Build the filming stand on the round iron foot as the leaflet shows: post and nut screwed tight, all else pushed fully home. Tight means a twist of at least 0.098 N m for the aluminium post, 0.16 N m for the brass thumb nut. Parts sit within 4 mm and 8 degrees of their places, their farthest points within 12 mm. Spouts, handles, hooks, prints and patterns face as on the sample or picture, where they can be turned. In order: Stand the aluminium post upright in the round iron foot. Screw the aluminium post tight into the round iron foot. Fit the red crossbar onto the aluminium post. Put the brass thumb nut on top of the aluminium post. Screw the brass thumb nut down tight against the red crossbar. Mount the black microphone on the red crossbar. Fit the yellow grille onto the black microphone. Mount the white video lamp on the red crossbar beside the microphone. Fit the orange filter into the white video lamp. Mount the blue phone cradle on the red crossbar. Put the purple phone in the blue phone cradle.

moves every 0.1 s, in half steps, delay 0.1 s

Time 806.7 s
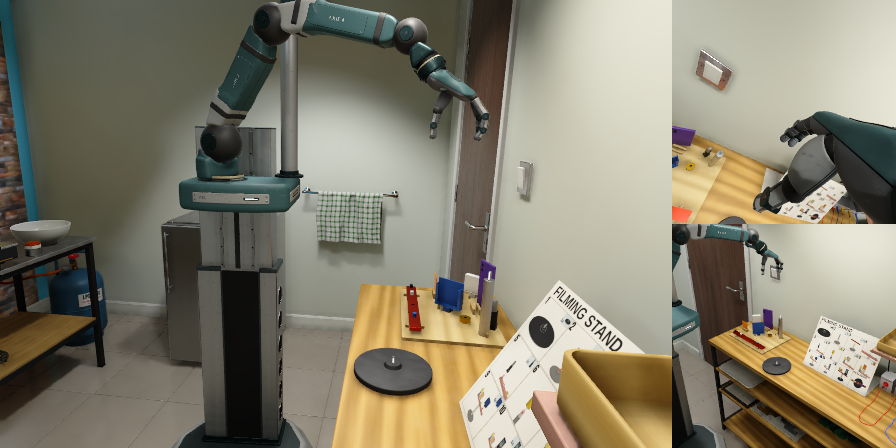C513 R568508488499600500592500461079t515499624i523591625m506595625e460441529

R547604511501496498500t500511500i500495500m501488500
R549604512500496497500t500505500i500495500m501495500
R549604512498496499500t500504500m500496500
R547604514500494500500t500501500i500498500m500499500
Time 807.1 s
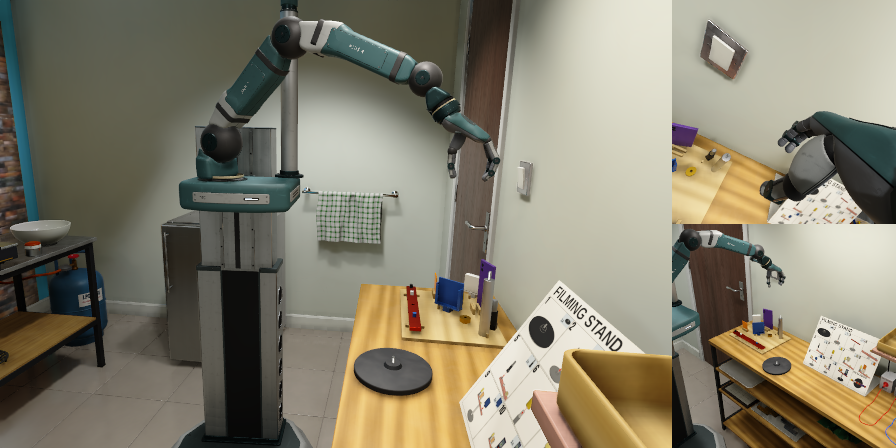C513 R578530490500600500593500464055t515512624i524582625m507582625e472451526

R547604514t500508499i500496499m500495499
R547604514500496497500t500503500i500498500m500498500
R547604514500496497500t500499500i500501500
R545604514498496499500t500497500m500501500
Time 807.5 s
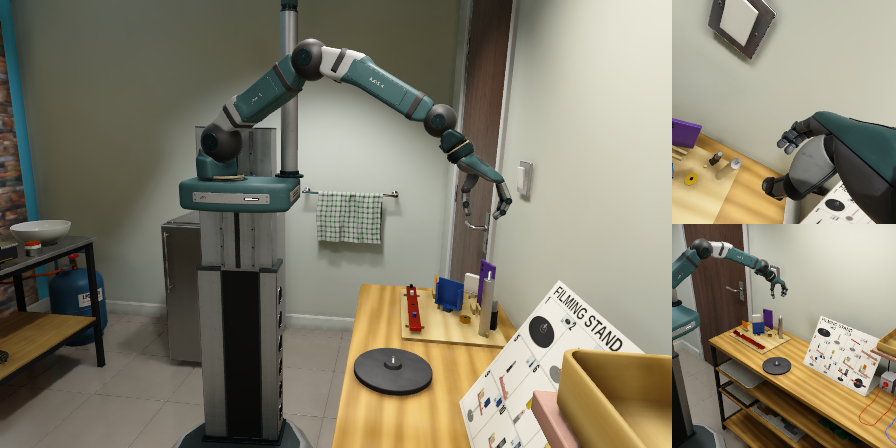C513 R589553492499600500595501467046t515517624i524577625m507578625e484464524

R539604515500496500500
R529594512
R518578506500498497500
R506544502
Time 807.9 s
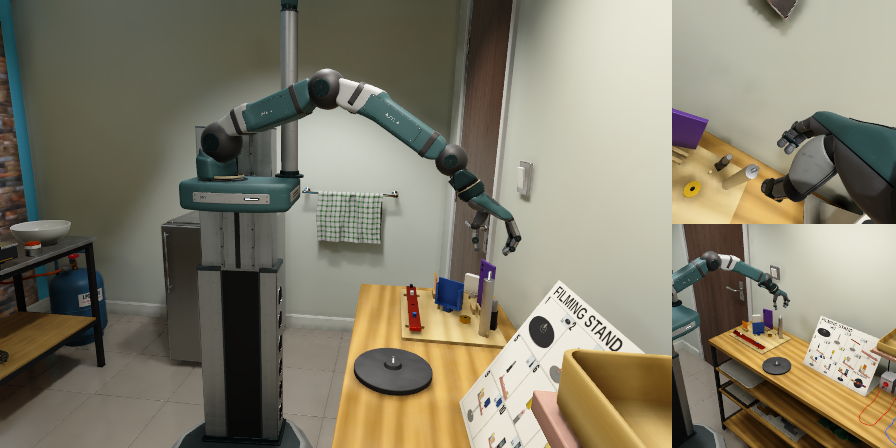C513 R597575495499600500595501470050t515514624i524579625m507579625e494481523

R499514502
hold
hold
hold
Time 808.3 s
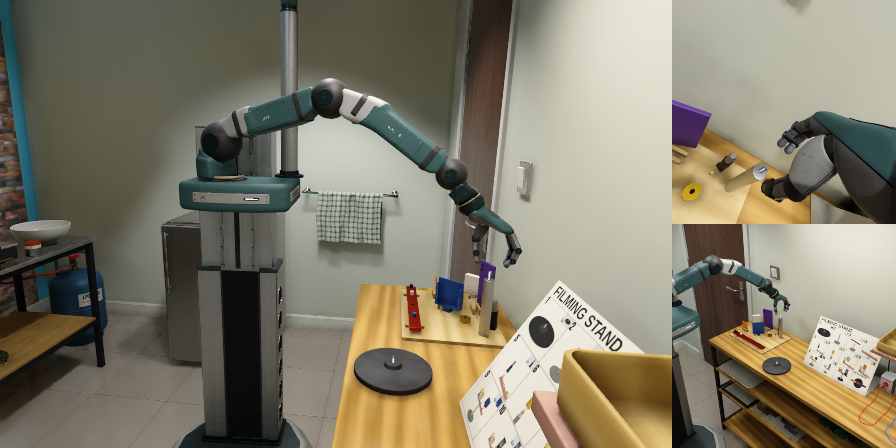C513 R598581495500600500596500471050t515514624i524580625m507579625e496485523

hold
hold
R498498499
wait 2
R500500500
hold
R500514500t500505500i500495500m500495500
R500538503
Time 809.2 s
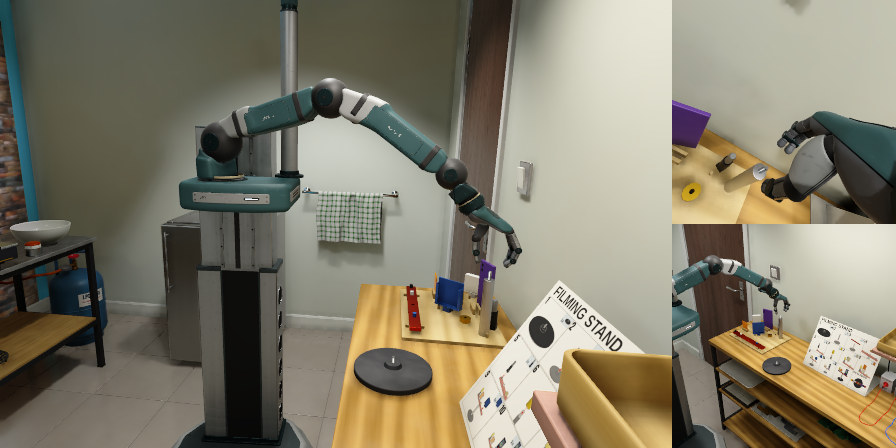C513 R598581495500600500596500470050t515514624i524579625m507579625e496485523

R501558506t500505500i500495500m500495500
R502564504t500504500i500496500m500496500
R500562500t500501500i500499500m500499500
R498558499t500508499i499496499m500497499
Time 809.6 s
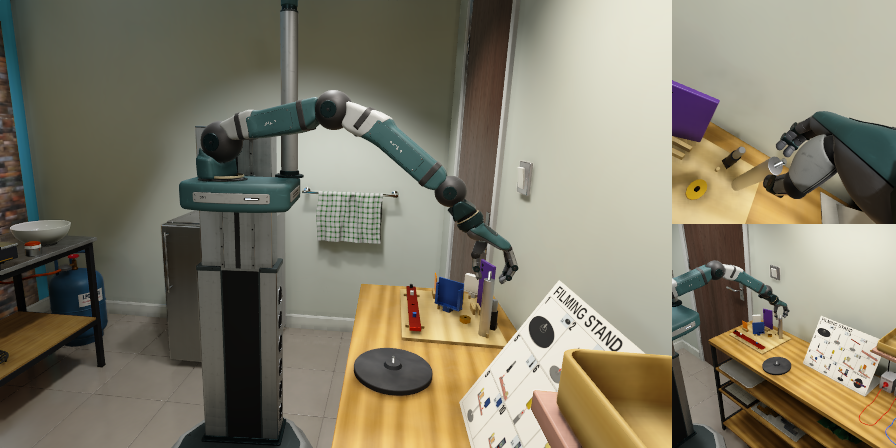C513 R598593496500600500596500471038t515520624i524573625m507573625e498492523

R500548500t500502500i500499500m500499500
R499534502t500509498i500495499m500495499
R499518502t500501500i500500501m500499500
Rt500497501i500501501m500501501
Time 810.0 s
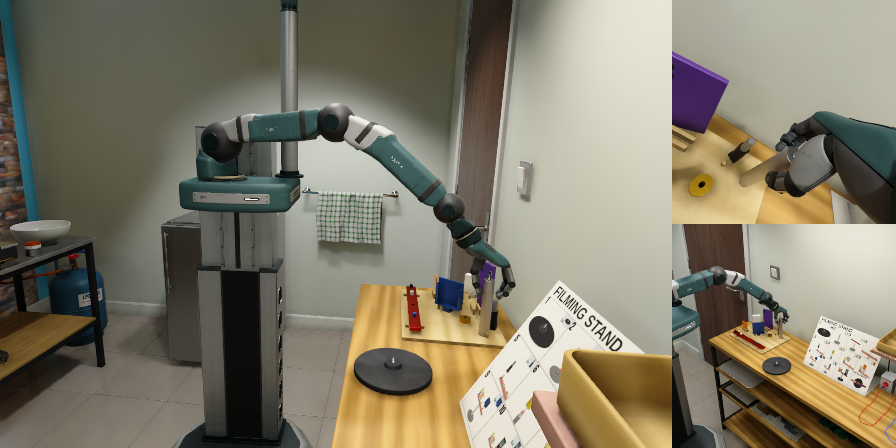C513 R598602496500600500596500471028t515526623i524570625m506569624e499500522

hold
R500500500i500501500
Rm500501500
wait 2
Rt500506500i500494500m500495500
hold
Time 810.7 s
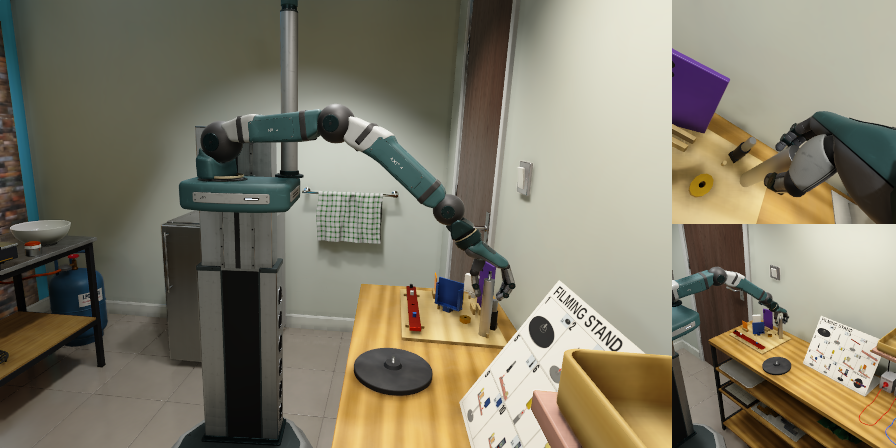C513 R598603496500600500596500471035t515522625i524572626m507572625e499501522

Rt500506500i500494500m500495500
Rt499500500i500494500m500495500
Rt500499500i500494500m500495500
Ri500494500m500495500
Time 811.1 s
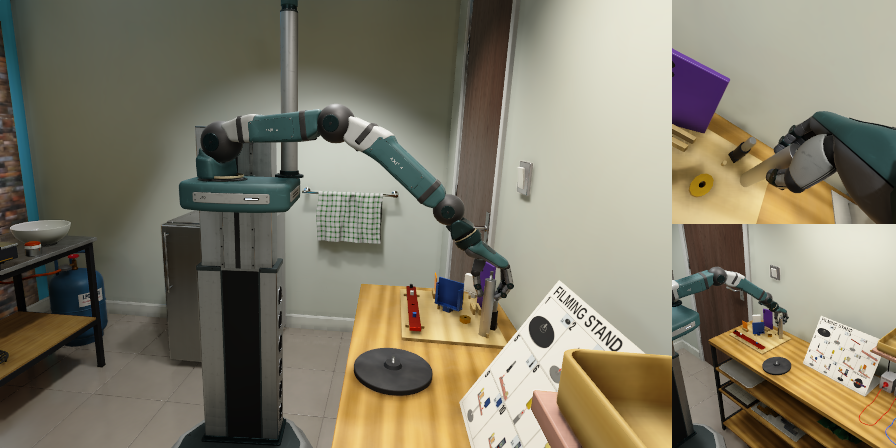C513 R598603496500600500596500471023t515527625i524565626m507566625e499501522

Ri500498500m500495500
Rt500503499i500498499m500499499
Rt501511497i499495498m500497498
Rt501518495i499492497m499495497
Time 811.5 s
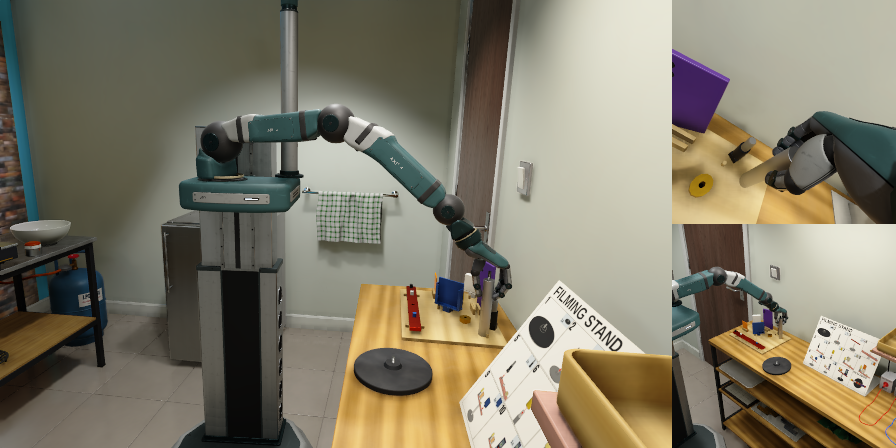C513 R598603496500600500596500471021t515525625i524561626m507561626e499501522

Rt501519495i498491497m499493497
Rm499492497
Ri498491497m500492497
Rt502517495
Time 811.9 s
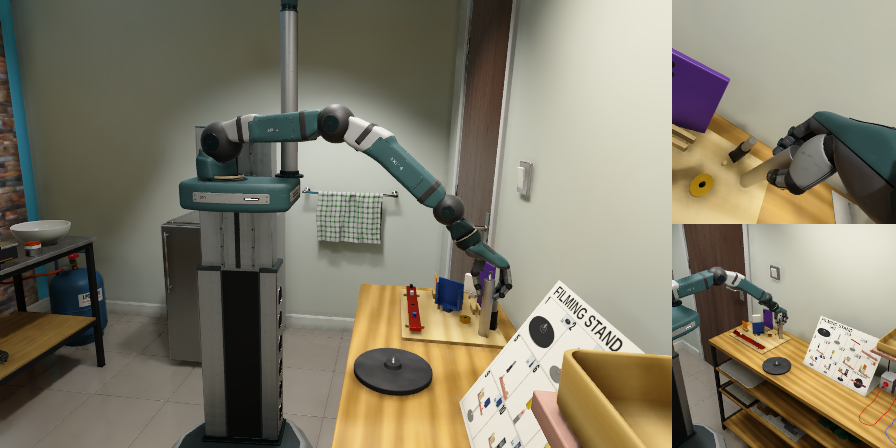C513 R598603496500600500596500471018t515528624i524560625m506562625e499501522

R498494499
R498482499
R498468496
R493454492
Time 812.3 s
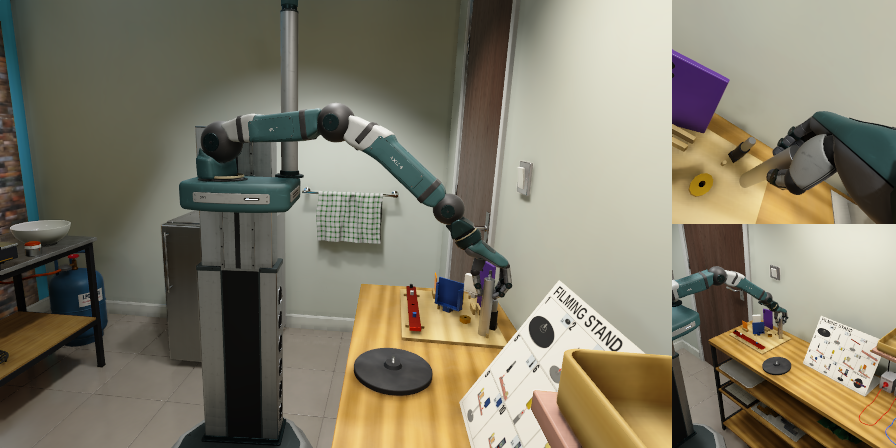C513 R598602496500600500596500471018t515528624i524560625m506562625e499500522

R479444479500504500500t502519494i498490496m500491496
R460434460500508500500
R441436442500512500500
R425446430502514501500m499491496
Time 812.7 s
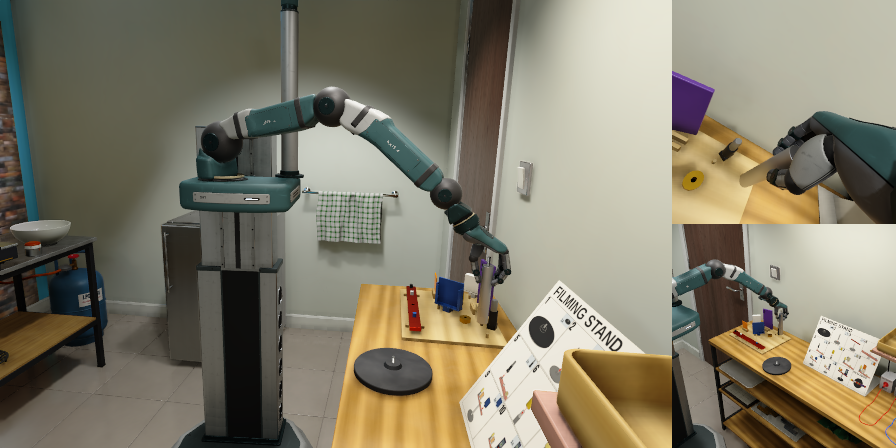C513 R594590491500600500595500468018t515528624i523560625m507562625e496488520

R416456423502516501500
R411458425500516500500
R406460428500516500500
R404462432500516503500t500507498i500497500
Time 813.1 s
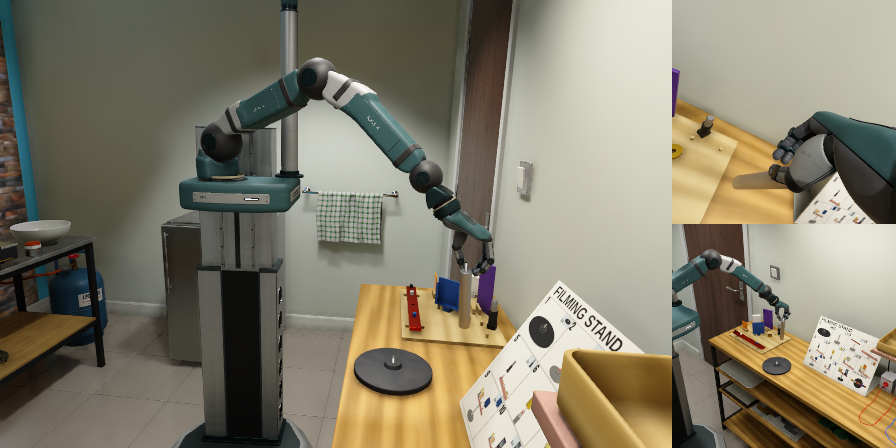C513 R577580476501600500590499457000t516540621i522553622m506556622e486473515

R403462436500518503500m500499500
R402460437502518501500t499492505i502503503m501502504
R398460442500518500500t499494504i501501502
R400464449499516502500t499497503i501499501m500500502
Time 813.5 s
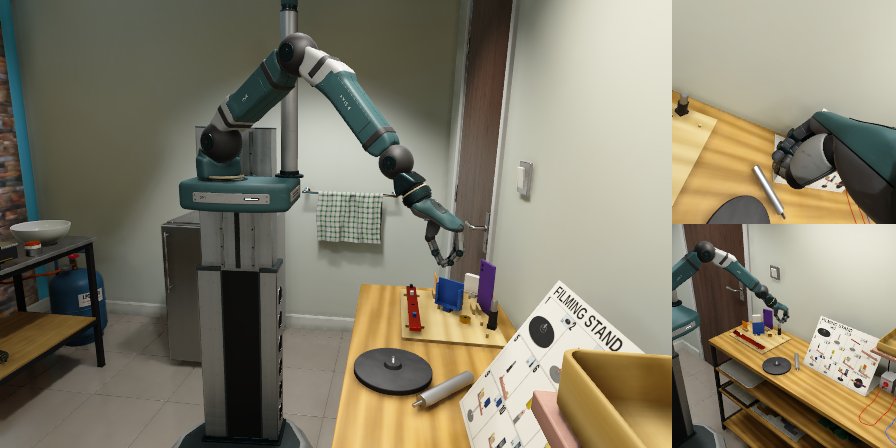C513 R557572463501600500584500446000t516541621i523553624m506553623e475460511

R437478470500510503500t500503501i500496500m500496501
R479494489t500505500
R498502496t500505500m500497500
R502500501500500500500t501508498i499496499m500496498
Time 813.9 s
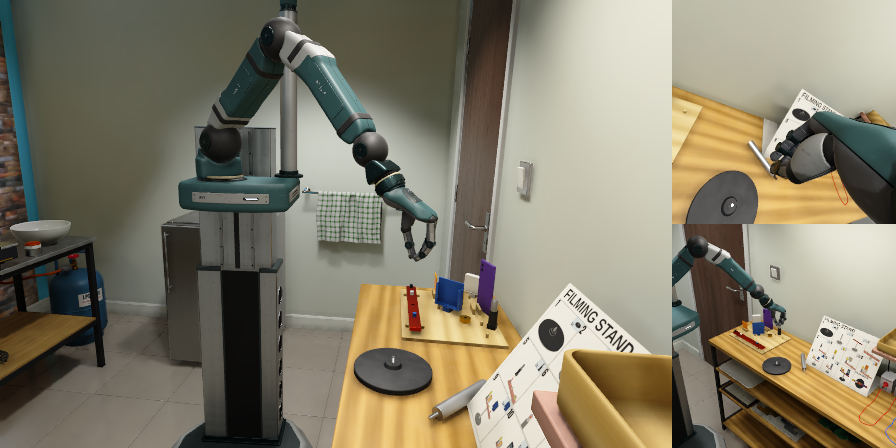C513 R543567457500600500579500439000t515540624i524551625m507552626e467454510

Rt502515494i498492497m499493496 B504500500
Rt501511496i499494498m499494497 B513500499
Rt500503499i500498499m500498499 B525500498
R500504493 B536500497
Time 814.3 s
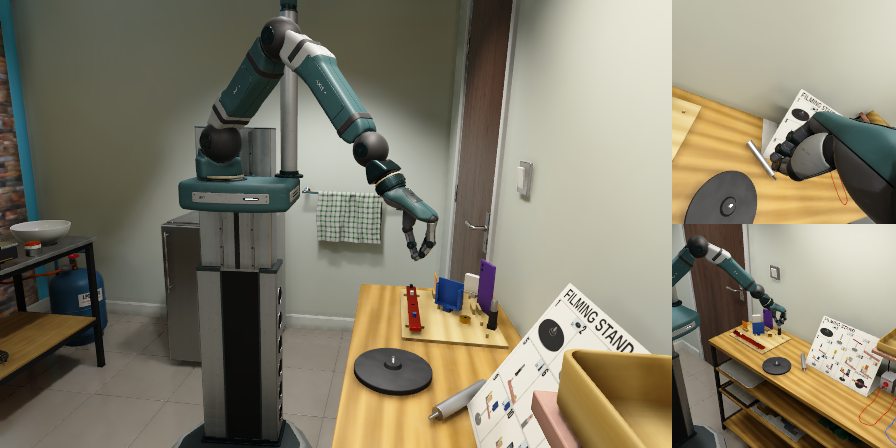C513 R543566455500600500579500439000t515543624i524550625m506550625e467454508

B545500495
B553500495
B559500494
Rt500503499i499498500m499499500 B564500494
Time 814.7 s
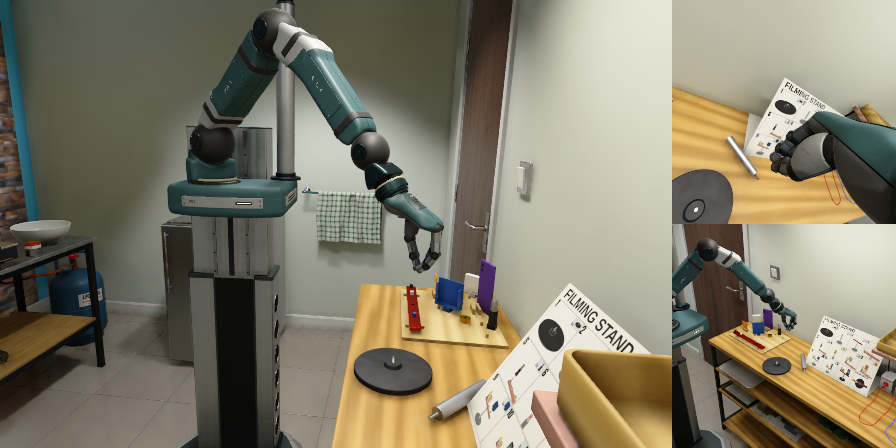C513 R541567435500600500579500438000t515542624i524550625m507551625e465454489

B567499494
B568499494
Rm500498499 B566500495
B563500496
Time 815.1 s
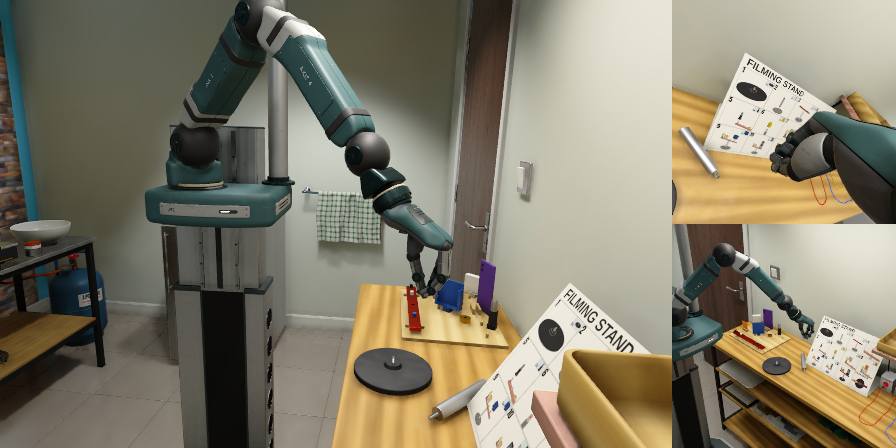C513 R537567404500600500577500437000t515542624i524550626m506551626e462454460

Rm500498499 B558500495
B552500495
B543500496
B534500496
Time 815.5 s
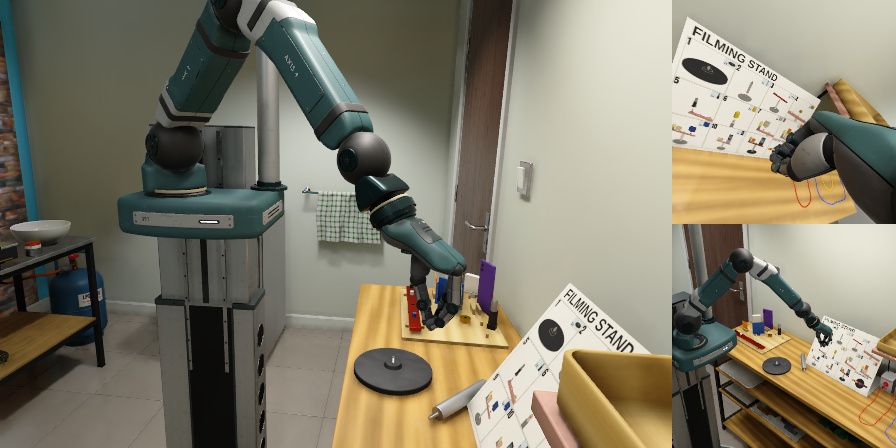C513 R534567377500600500577500436000t515542624i524550626m506551625e460454434

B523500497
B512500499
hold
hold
